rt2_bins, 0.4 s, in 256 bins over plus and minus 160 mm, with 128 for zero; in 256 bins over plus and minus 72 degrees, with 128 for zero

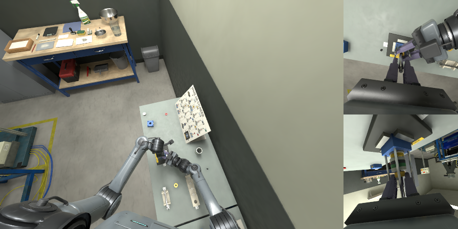R 315 121 107, 23 88 -42, -97 26 0, 24. L 316 124 180, 0 0 -100, -86 -52 0, 19. Base. Head 15 64. Camera 220 16 1032, 42 11 -90, 26 -97 0

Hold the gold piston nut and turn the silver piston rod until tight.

0 128 128 128 128 128 128 217 128 128 128 129 128 125 255 128 128 128 128 128
